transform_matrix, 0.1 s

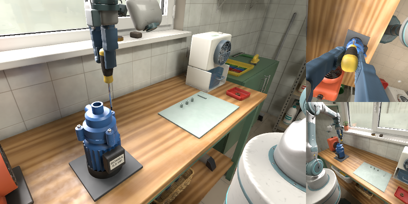R 378 425 372, 0 1 -100, -90 -44 -1, 29. Base. Camera -127 487 539, 81 -31 -50, -35 -94 3
matrix: 0.437 -0.899 0.004 0.378 -0.899 -0.437 0.007 0.425 -0.005 -0.007 -1.000 0.372; gripper: 0.029
base: 0.000 0.000 0.000

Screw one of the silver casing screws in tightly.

matrix: 0.833 -0.553 0.007 0.385 -0.553 -0.833 0.004 0.417 0.003 -0.007 -1.000 0.372; gripper: 0.000
